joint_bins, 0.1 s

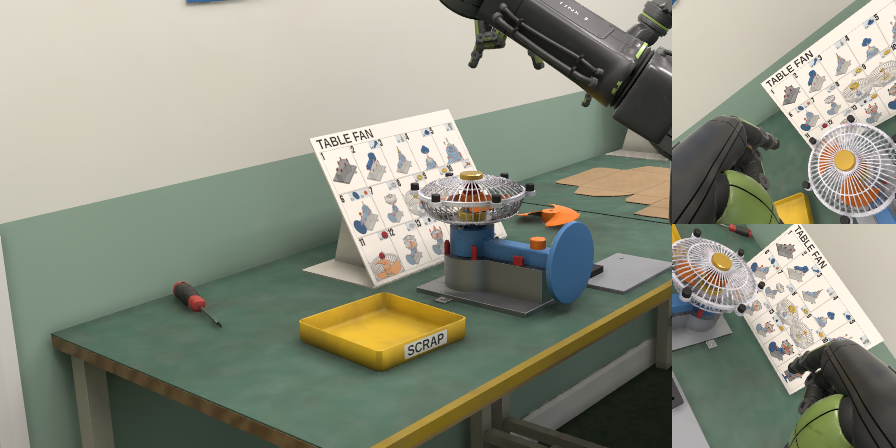R joints 57 89 -26 126 99 -80 15, 363 -324 310, -1 0 -100, 90 43 -1, 72, tips 15 -12 123, 16 105 124, 6 43 74, -10 40 66, -22 39 60. L joints 124 16 -83 99 88 -96 83, 428 -19 408, 0 0 -100, -100 0 0, 72, tips 15 12 123, 16 -105 124, 6 -44 74, -10 -40 67, -21 -39 60. Torso joints 414. Base. Camera -342 1366 557, 61 -75 -25, -78 -62 -5

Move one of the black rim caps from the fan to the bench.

128 127 128 128 127 127 129 190 128 128 128 128 128 128 128 128 128 128 128 128 128 128 128 128 129 128 128 128 128 128 190 128 128 128 128 128 128 128 128 128 128 128 128 128 128 128 128 129 124 122
